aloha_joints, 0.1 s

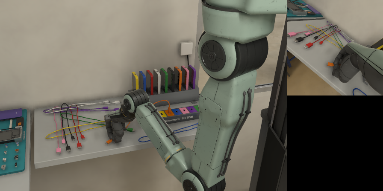R joints 55 1 116 -1 -79 13, 383 -390 849, 11 5 -99, 42 -91 0, 0, tips 19 50 129, 25 62 131, 8 54 78, -13 51 69. Torso joints 645. Camera 285 672 1612, -2 -88 -47, -100 2 -1
[0.957, 0.011, 2.033, -0.016, -1.386, 0.223, 0.00, 0.019, 0.050, 0.129, 0.025, 0.062, 0.131, 0.008, 0.054, 0.078, -0.013, 0.051, 0.069, 0.645]

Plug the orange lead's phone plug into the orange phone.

[0.957, 0.015, 2.034, -0.016, -1.391, 0.223, 0.04, 0.022, 0.038, 0.130, 0.023, 0.075, 0.131, 0.008, 0.054, 0.086, -0.013, 0.050, 0.076, 0.645]
